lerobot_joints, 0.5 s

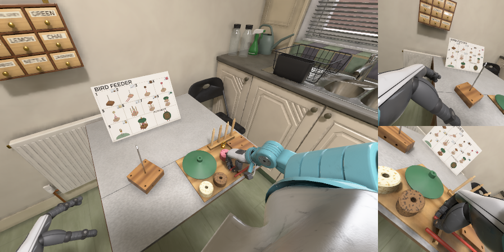R joints -44 37 31 121 39 -45 13, 278 -475 783, 0 0 -100, 98 -21 0, 3, tips 15 38 124, 21 55 125, 4 56 125. L joints 11 18 -22 117 40 -52 46, 453 32 895, 0 -82 -57, -100 0 0, 96, tips 15 12 123, 21 -106 124, 4 -106 125. Torso joints 304. Base. Head -45 41. Camera 130 -60 1368, 54 -54 -65, -70 -71 0
{"right_j1.pos": -43.8, "right_j2.pos": 37.2, "right_j3.pos": 31.0, "right_j4.pos": 120.7, "right_j5.pos": 39.3, "right_j6.pos": -44.9, "right_j7.pos": 13.1, "right_grip.pos": 4, "right_thumb_x.pos": 14.8, "right_thumb_y.pos": 37.6, "right_thumb_z.pos": 123.8, "right_index_x.pos": 20.6, "right_index_y.pos": 55.4, "right_index_z.pos": 125.4, "right_middle_x.pos": 3.8, "right_middle_y.pos": 56.5, "right_middle_z.pos": 124.9, "left_j1.pos": 10.9, "left_j2.pos": 18.1, "left_j3.pos": -22.0, "left_j4.pos": 116.8, "left_j5.pos": 39.6, "left_j6.pos": -52.1, "left_j7.pos": 46.4, "left_grip.pos": 100, "left_thumb_x.pos": 15.1, "left_thumb_y.pos": 12.0, "left_thumb_z.pos": 123.1, "left_index_x.pos": 21.2, "left_index_y.pos": -105.7, "left_index_z.pos": 124.2, "left_middle_x.pos": 4.1, "left_middle_y.pos": -106.2, "left_middle_z.pos": 125.3, "t1.pos": 304.1, "forward.pos": 0.0, "left.pos": 0.0, "turn_left.pos": 0.0, "pan.pos": -44.8, "tilt.pos": 40.5}

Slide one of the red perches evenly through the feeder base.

{"right_j1.pos": -44.7, "right_j2.pos": 37.6, "right_j3.pos": 32.7, "right_j4.pos": 122.3, "right_j5.pos": 40.1, "right_j6.pos": -46.1, "right_j7.pos": 13.6, "right_grip.pos": 0, "right_thumb_x.pos": 16.0, "right_thumb_y.pos": 49.6, "right_thumb_z.pos": 119.5, "right_index_x.pos": 20.1, "right_index_y.pos": 47.2, "right_index_z.pos": 122.4, "right_middle_x.pos": 4.0, "right_middle_y.pos": 54.0, "right_middle_z.pos": 123.8, "left_j1.pos": 10.9, "left_j2.pos": 18.1, "left_j3.pos": -22.0, "left_j4.pos": 116.8, "left_j5.pos": 39.6, "left_j6.pos": -52.1, "left_j7.pos": 46.4, "left_grip.pos": 100, "left_thumb_x.pos": 15.1, "left_thumb_y.pos": 12.0, "left_thumb_z.pos": 123.1, "left_index_x.pos": 21.2, "left_index_y.pos": -105.7, "left_index_z.pos": 124.2, "left_middle_x.pos": 4.1, "left_middle_y.pos": -106.2, "left_middle_z.pos": 125.3, "t1.pos": 304.1, "forward.pos": 0.0, "left.pos": 0.0, "turn_left.pos": 0.0, "pan.pos": -44.7, "tilt.pos": 40.6}
